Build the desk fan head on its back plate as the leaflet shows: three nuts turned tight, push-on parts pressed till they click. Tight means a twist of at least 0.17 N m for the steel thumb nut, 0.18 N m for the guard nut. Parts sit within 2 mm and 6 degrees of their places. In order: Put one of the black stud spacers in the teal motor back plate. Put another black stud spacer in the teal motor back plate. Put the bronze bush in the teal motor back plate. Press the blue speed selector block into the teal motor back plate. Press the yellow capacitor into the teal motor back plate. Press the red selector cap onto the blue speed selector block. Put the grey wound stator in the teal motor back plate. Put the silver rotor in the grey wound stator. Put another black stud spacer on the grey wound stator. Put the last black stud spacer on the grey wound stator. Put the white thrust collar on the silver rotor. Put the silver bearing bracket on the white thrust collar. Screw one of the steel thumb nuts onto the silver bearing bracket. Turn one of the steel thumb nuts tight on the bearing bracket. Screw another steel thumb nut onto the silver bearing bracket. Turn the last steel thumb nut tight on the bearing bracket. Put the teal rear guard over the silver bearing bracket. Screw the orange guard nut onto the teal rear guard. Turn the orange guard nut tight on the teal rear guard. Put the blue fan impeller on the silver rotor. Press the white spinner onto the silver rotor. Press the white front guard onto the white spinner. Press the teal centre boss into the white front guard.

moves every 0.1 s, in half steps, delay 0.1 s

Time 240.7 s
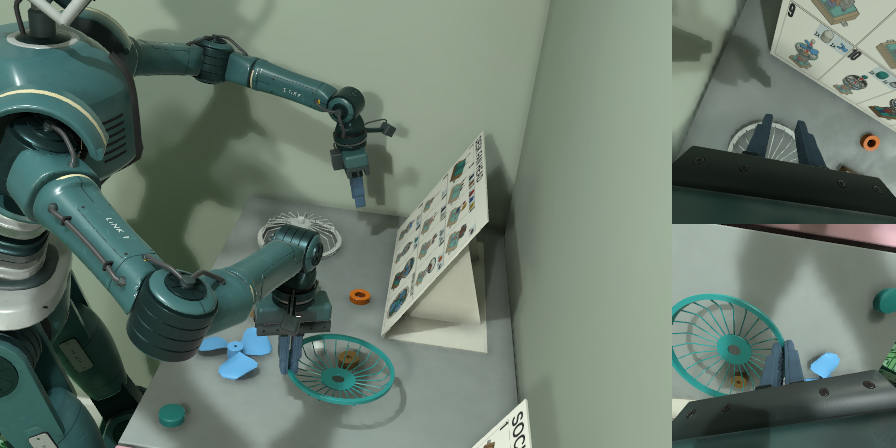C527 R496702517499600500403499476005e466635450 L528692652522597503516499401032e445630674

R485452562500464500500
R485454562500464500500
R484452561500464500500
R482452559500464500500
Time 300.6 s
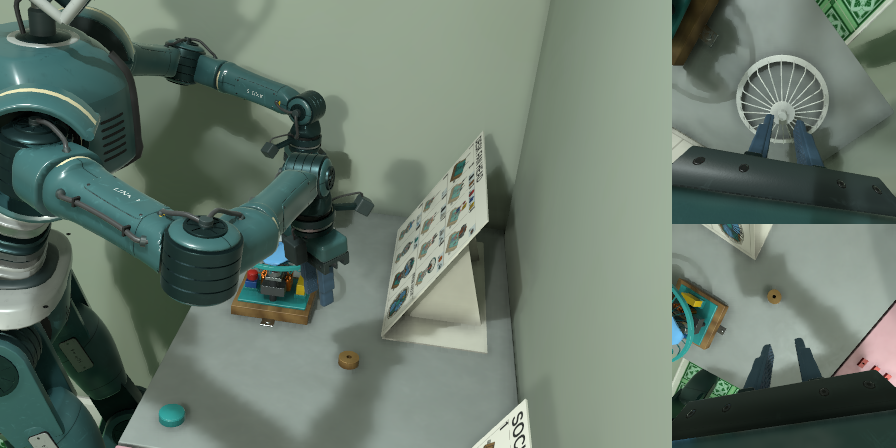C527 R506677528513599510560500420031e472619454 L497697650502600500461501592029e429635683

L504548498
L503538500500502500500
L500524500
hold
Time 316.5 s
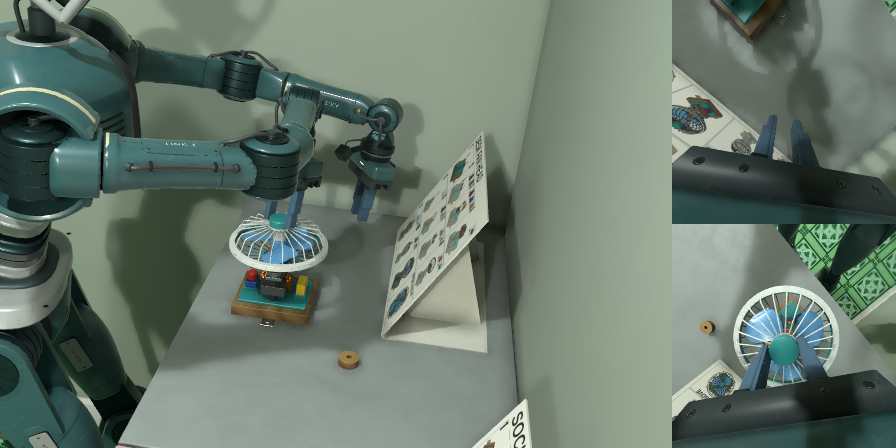C527 R488677588486598483421499561038e486620524 L527692634487599493461501592021e462631653

R500500500500502500509
R500500500500500500500
hold
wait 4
R500494500
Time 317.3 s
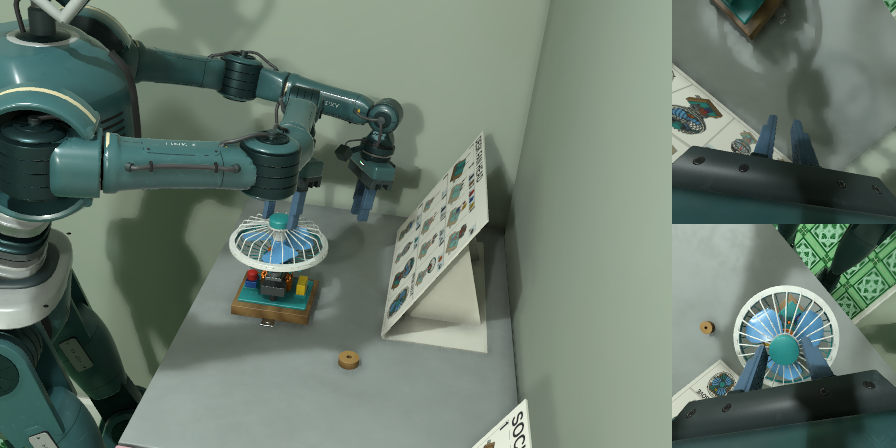C527 R488677588486598483421499562047e486620524 L527693634487599493461501592021e462631653

R500476500
R498462493
R490462467
R483468439500500500520
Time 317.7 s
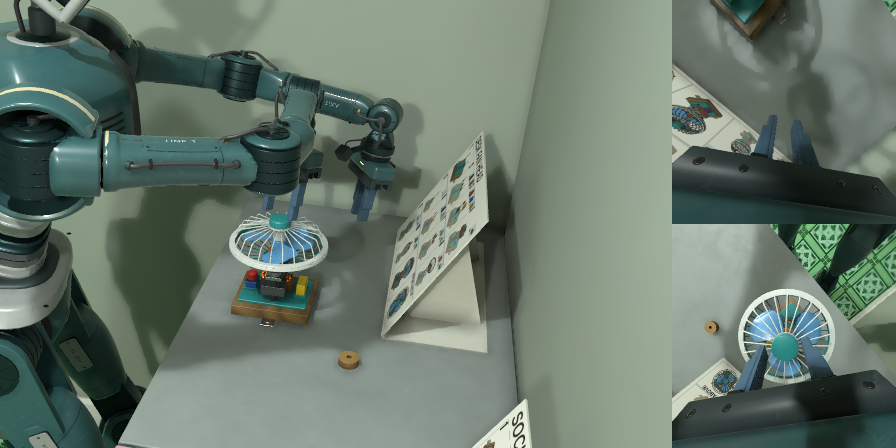C527 R487671586486598483421500562047e487617520 L527693634487599493461501592021e462631653

R478474420
R474480412e511468413 Le500498500
R474484409e505468411
R476486413e500480414
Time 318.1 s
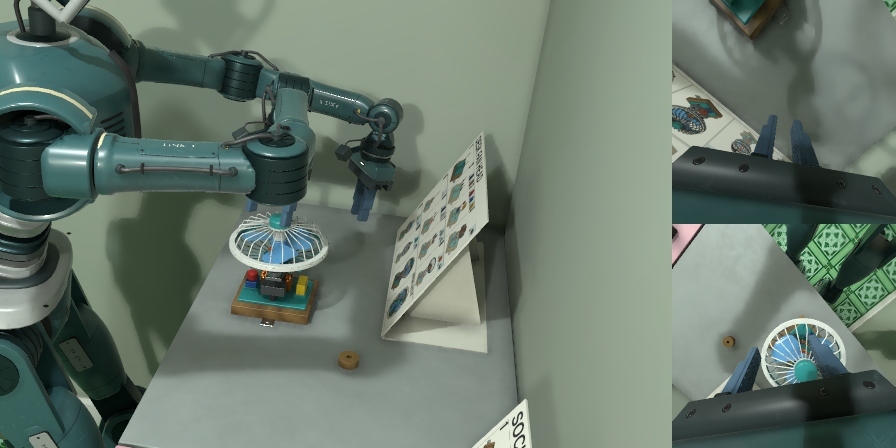C527 R482667570487598484421500561067e489614507 L527693634486599493461501592021e462631653

R479490429
R486494452
R493498477
hold
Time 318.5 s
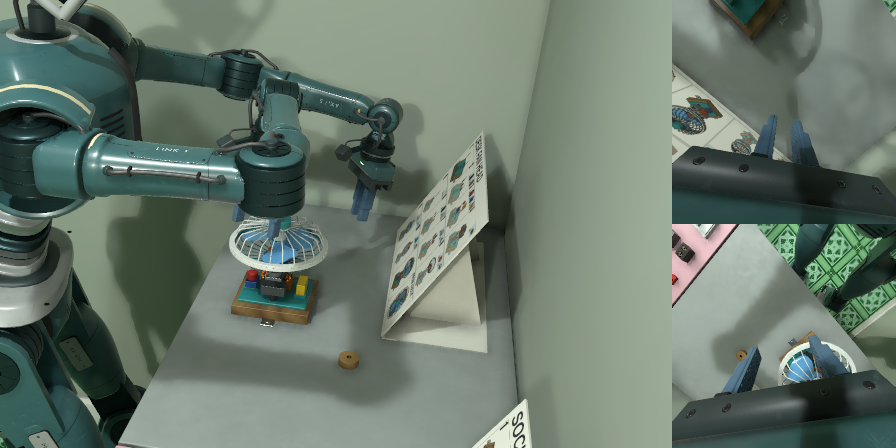C527 R478665557486598484421499562067e488611492 L527693634486599493461501592021e462630653

hold
hold
hold
hold
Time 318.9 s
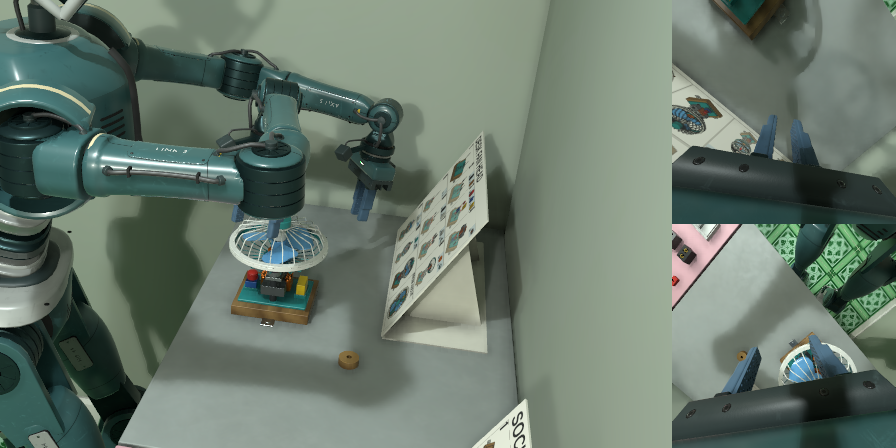C527 R478665557486598483421499562067e488611492 L527693634487599493461501592021e462630653

hold
hold
hold
hold
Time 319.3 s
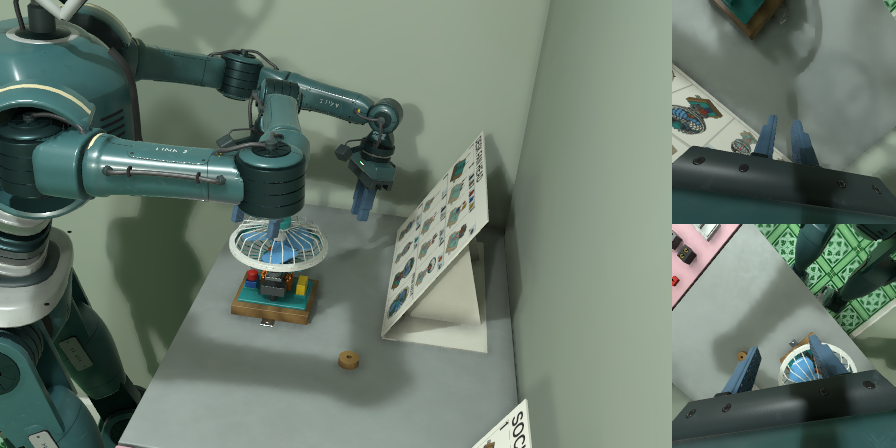C527 R478665557486598483421499562067e488611492 L527693634487599493461501592021e462630653

done
